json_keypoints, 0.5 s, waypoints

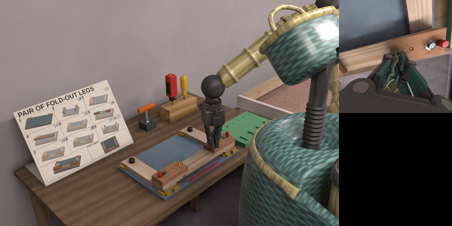R 557 -98 99, 0 0 -100, -33 -95 0, 8. Camera -418 644 862, 77 -44 -46, -52 -85 -5
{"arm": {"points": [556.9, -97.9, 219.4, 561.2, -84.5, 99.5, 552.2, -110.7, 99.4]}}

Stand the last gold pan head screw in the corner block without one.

{"arm": {"points": [556.0, -98.0, 213.0, 559.9, -85.9, 93.1, 551.8, -109.5, 93.0]}}
